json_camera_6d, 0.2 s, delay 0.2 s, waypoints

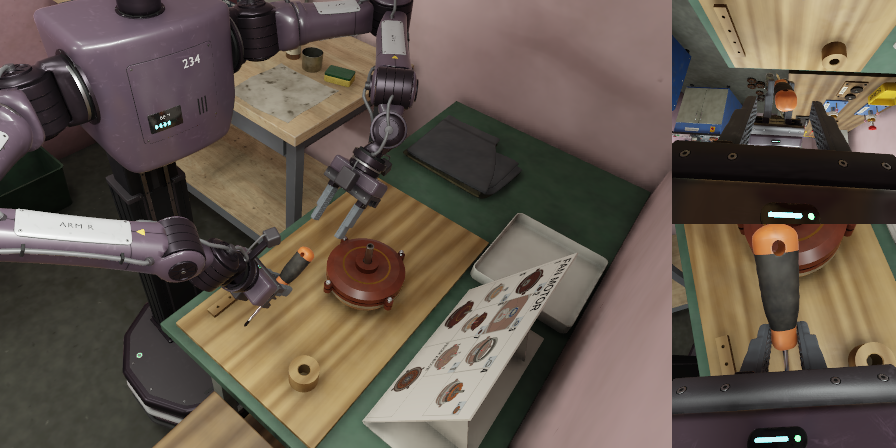R -109 117 947, 41 26 87, 62 62 -48, 26. L -13 -2 942, -53 83 20, 70 56 -45, 55. Base. Camera 924, 8 -69 -72
{"right": {"position": [-0.109, 0.117, 0.947], "rotation": [0.665, -0.740, -0.099, 0.622, 0.622, -0.476], "gripper": 0.026}, "left": {"position": [-0.013, -0.002, 0.942], "rotation": [0.481, 0.096, 0.872, 0.701, 0.556, -0.448], "gripper": 0.055}, "base": [0.000, 0.000, 0.000]}

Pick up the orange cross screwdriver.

{"right": {"position": [-0.117, 0.112, 0.943], "rotation": [0.587, -0.804, -0.094, 0.694, 0.560, -0.453], "gripper": 0.000}, "left": {"position": [-0.041, 0.002, 0.925], "rotation": [0.444, 0.155, 0.882, 0.701, 0.553, -0.450], "gripper": 0.055}, "base": [0.000, 0.000, 0.000]}
